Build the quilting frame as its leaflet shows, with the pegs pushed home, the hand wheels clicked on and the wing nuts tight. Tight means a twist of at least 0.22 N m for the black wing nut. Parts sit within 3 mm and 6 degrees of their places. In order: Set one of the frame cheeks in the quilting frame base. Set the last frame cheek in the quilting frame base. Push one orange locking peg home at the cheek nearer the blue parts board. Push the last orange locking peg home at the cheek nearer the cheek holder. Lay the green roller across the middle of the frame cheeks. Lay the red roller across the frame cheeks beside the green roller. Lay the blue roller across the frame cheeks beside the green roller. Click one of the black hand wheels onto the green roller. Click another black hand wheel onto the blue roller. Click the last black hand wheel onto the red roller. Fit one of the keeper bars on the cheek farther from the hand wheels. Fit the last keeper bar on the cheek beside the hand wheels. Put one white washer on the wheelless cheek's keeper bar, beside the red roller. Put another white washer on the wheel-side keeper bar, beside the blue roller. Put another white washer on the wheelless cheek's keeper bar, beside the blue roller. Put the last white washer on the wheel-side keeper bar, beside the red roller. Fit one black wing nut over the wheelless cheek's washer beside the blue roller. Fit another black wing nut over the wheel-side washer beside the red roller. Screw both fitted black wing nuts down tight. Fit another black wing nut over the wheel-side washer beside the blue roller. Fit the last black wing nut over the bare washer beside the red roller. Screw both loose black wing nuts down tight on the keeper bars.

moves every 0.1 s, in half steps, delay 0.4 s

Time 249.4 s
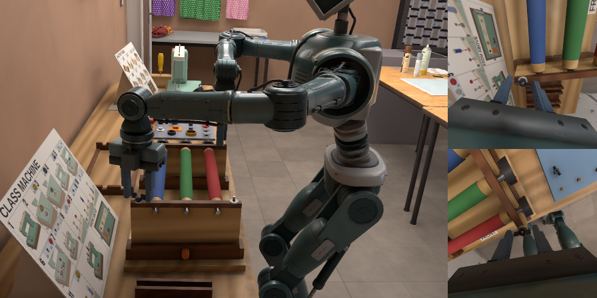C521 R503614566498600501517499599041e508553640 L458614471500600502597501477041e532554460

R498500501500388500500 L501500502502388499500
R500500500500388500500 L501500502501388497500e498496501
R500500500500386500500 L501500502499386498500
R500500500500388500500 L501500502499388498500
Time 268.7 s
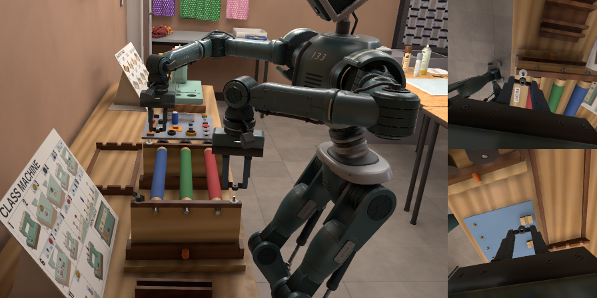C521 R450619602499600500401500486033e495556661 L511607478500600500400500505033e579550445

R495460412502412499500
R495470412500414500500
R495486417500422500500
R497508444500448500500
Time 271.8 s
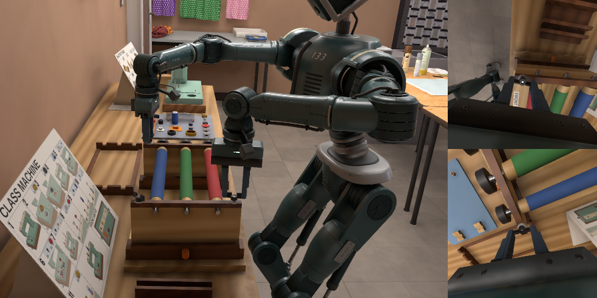C521 R449613562501600500490500401033e489555625 L511612476500600499400500508033e579552445

R503504501500622500500 L499502498502622499500
R503504501500622500500 L499502498502624499500e501496502
R503504501500624500500e499494503 L497502499500624500500
R503504501500624500500 L497502499500624500500e502498499
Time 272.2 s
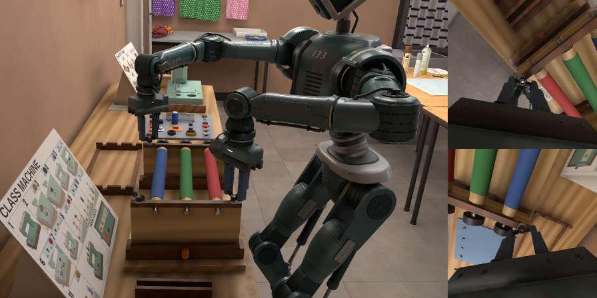C521 R449613563500600500417500444033e489554626 L511612476499600499442500581033e579552445

R502504499500624500500e501492502 L497502499502624499500
R502504499500624500500 L499502498502622499500
R501504497502624499500 L497502499500624500500
R501504497500624500500 L498502501500624500500
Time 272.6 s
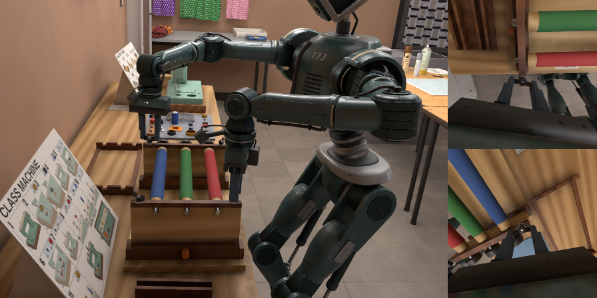C521 R450613563500600500404500529033e489554627 L511612476499600500527500596033e580551445

R499504498500624500500 L498502501500624500500
R499504498499624498500 L498502501502622499500
R498504496500624500500 L498502501502624499500e498496501
R497504497502624499500e503494492 L499502503500624500500
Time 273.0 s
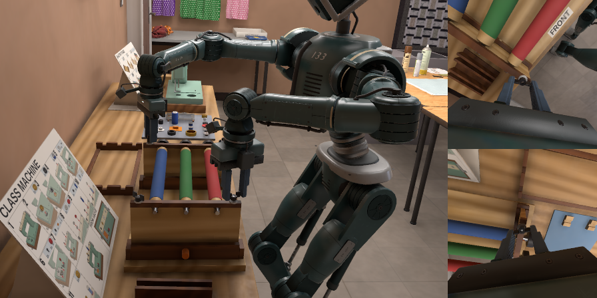C521 R451613562499600501463499593033e489553626 L511613476499600501592500539033e580552445

R497504497499616498500 L501502502500616500500
R497502499500574500500 L501502502502574499500
R498502501500528500510 L501500502502528499510
R498500501500504500509 L501500502500506500509
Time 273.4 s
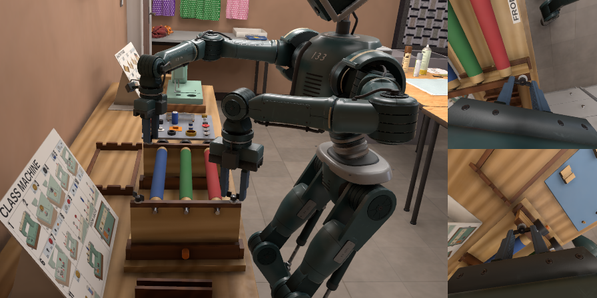C521 R451613561499600501549499587033e489553625 L511613476500600501588500453033e579553445

hold
R500498500500500500500
R500500500500492500500 L499500498500490500500
R499500503500450500500 L502500499500448500500
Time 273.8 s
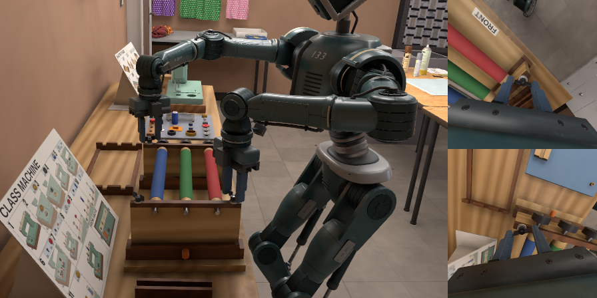C521 R450613561500600501582499557042e489552624 L511613476501600501559500419041e578552445

R496502506499404498500 L503502501500404500500
R498502505499380498500 L503502501500382500500
R498500501498378501500 L500500500500378500500
R499498498498378501500 L500500500500376500500
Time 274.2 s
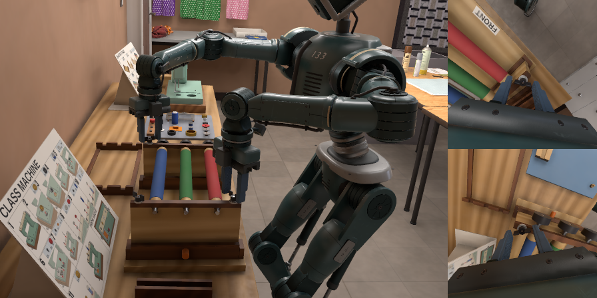C521 R450613561500600501578499562042e489552624 L511613476500600501564500423042e579552445

R500500500501378502500 L500500500499378498500
R500500500501378502500 L500500500499378498500e496498502
R500500500500374500500 L498500501500376500500
R500500500500374500500 L500500500498376501500
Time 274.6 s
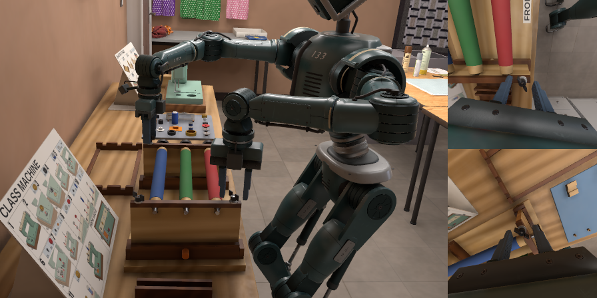C521 R450613562500600500505500600042e489553625 L511613476500600501600500498042e579553445

R500500500500376500500 L500500500500376500500e498496501
R500500500500378500500 L500500500500378500500
R500500500500378500500 L500500500500378500500
R500502500500378500500 L500500500499376498500
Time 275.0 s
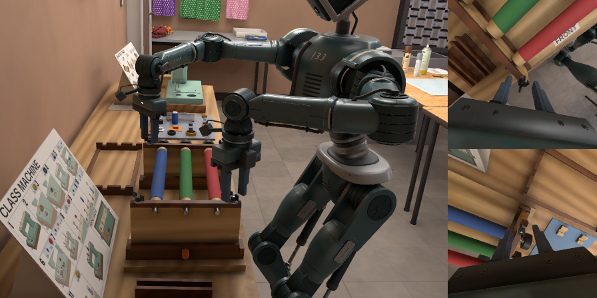C521 R450613562500600501425500566042e489554625 L511613476500600501564500577042e579553445

R500500500500384500488 L500500500499384498488e498498501
R500500500500426500500 L500500500500426500500
hold
R500498500500496500494 L500500500500496500494
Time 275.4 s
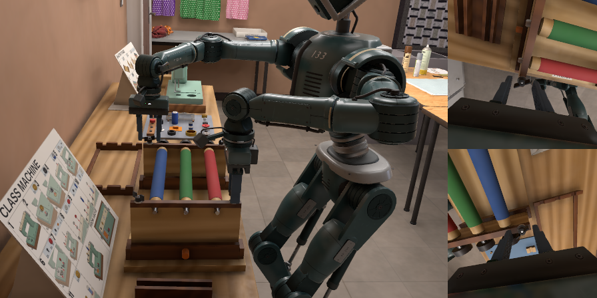C521 R450613562500600501402500483042e489554625 L511613476500600500481500598042e579552445

R500498500500508500500 L500500500500508500500
R500498500500550500500e501492502 L500500500500550500500
R500498500500596500500 L500500500500596500500
R500498500500618500500 L500500500500618500500
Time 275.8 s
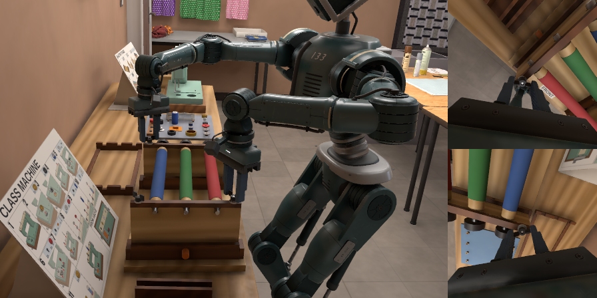C521 R449613562500600501418501442033e489555625 L511613476500600500440500580033e579552445

R499498498500622500500 L500500500501622502500
R499498498500626500500 L500500500501626502500
R500498500500624500500 L500500500500624500500
R500498500500622500500 L500500500500622500500
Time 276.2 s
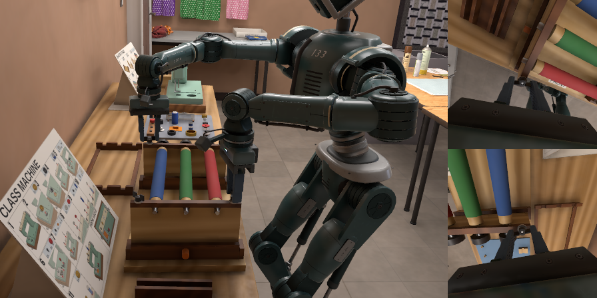C521 R450613562500600501401501484033e489554625 L511613476500600500482500598033e579551445

R498498501500622500500e502488499 L500500500500622500500
R498498501500622500500 L500500500500622500500e501494502
R498498501500626500500 L500500500502624499500
R498498501500626500500 L500500500502624499500
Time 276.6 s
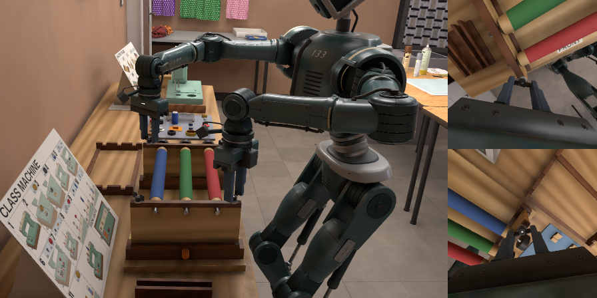C521 R450614562500600501426500568033e489554625 L511613476500600500566500575033e579552445

R498498501500624500500 L500500500501624502500
R499498503500622500500 L501500502500624500500
R499500503500616500500 L501500502500616500500
R501500502500576500500 L500500500502576499500e502494499
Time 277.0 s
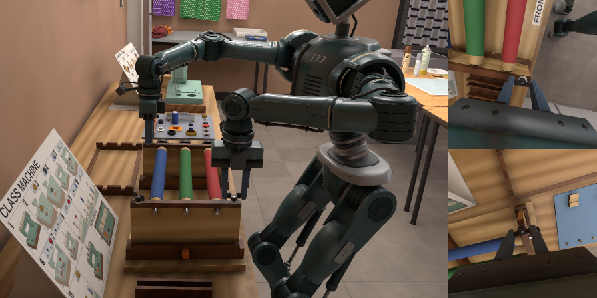C521 R450614562500600500507500600033e489553625 L511613476500600500600500496033e579552445

R501500502502530499500 L500500500502530499500
hold
hold
hold
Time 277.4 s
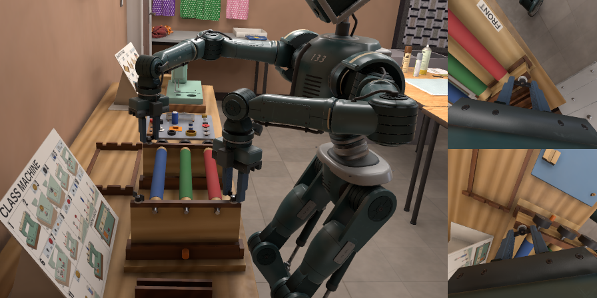C521 R450614562500600500579500562033e489552625 L511613476500600500564500423033e579553445

R501498502502500499510 L501500502500500500510
R501498502502500499509 L501500502500500500508
hold
hold
hold
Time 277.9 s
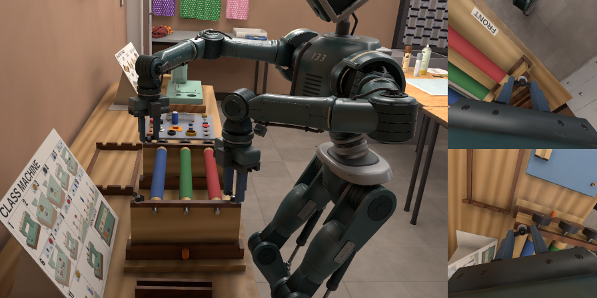C521 R450614562500600500582500557033e489551625 L511613476500600500559500419033e579552445

hold
R500502500500492500500 L499500498500492500500
R500502500498450501500 L499500498500450500500
R500500500498404501500 L500498500500404500500
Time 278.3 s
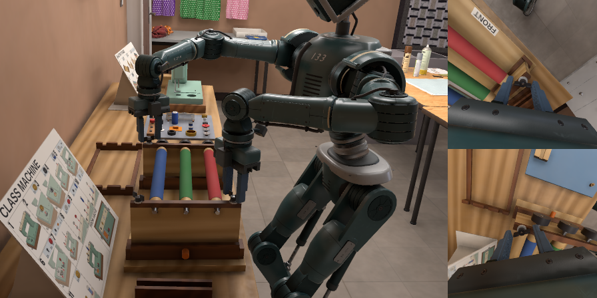C521 R450613562500600501582499557042e489551625 L511613476500600500559500419041e579552445

R500500500500382500500 L500498500500380500500
R500500500501378502500 L500500500500378500500
R500500500501376502500 L502502499500378500500e500498500
R500500500500376500500 L500500500500376500500
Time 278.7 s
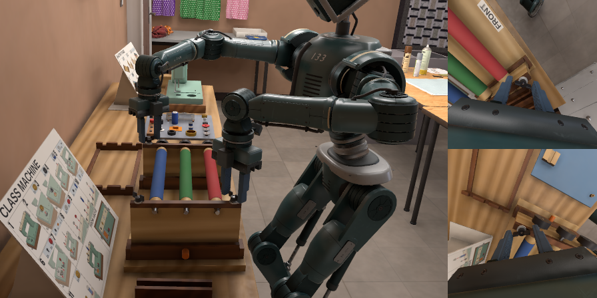C521 R450614562500600500566500575042e489551625 L511613476500600500577500436041e579552445

R500500500500376500500 L500500500500376500500
R500502500500376500500 L500502500500376500500e498500501
R500498500500376500500 L500500500500376500500
R499500498500376500500 L500498500500376500500
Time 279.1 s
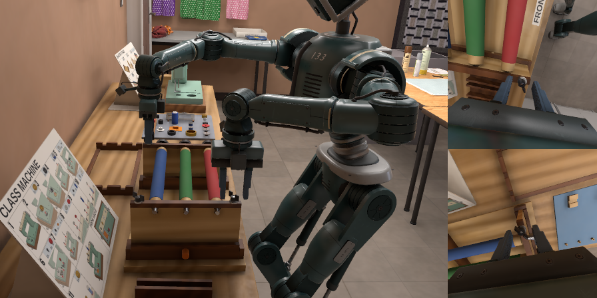C521 R450613562500600501483499599042e489552625 L511613476500600500598500519041e579553445

R499500498500374500500 L500500500499374498500e498498501
R500500500500376500500 L499500498499376498500
R500500500500376500500 L500500500500376500500
R500500500500384500488 L500500500500384500489e500498500
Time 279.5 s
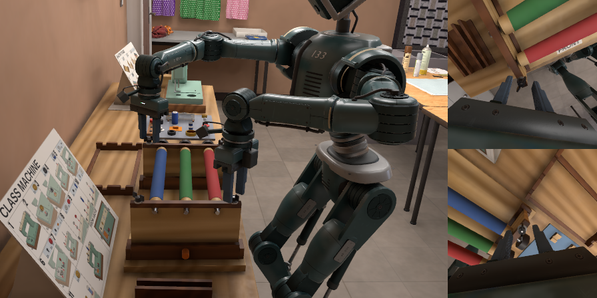C521 R450613562500600501412500548042e489553625 L511613476500600501546500589041e579553445

R500500500500428500500 L500500500500428500500
R500500500500472500500 L500500500500472500500
L500500500500494500494
R501502502500500500494
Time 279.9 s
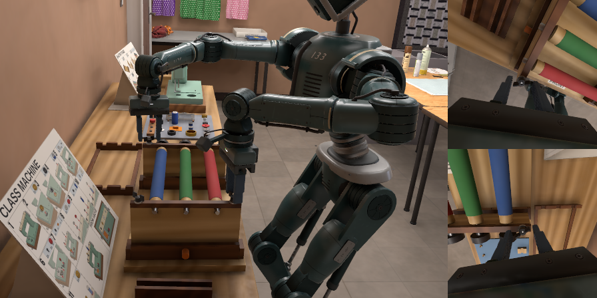C521 R450613562500600501408501461042e489554625 L511613476500600500459499591041e579553445

hold
R501502502500508500500 L500500500500510500500
R500502500500550500500 L500500500500550500500
R500502500500596500500 L500500500500596500500
